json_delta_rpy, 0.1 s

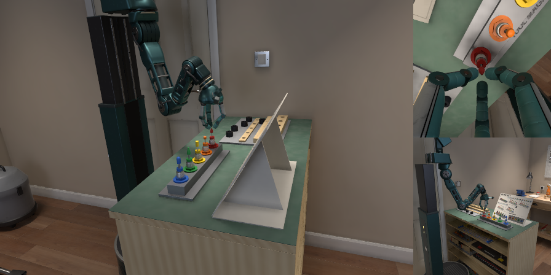R 441 -137 995, -4 -1 -100, -99 -13 4, 14, tips 0 -16 151, 12 7 152, -14 8 151. Base. Camera 905 -1141 1332, -41 85 -33, 91 42 -7

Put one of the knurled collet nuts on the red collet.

{"arm": {"position": {"x": 2.3, "y": 12.5, "z": 6.3}, "rotation": {"roll": 0.1, "pitch": -0.2, "yaw": 1.6}, "grip": 0.28, "thumb": {"thumb_x": 0.0, "thumb_y": -5.3, "thumb_z": 0.3}, "index": {"index_x": 4.7, "index_y": 2.7, "index_z": 0.2}, "middle": {"middle_x": -5.1, "middle_y": 3.1, "middle_z": 0.2}}}
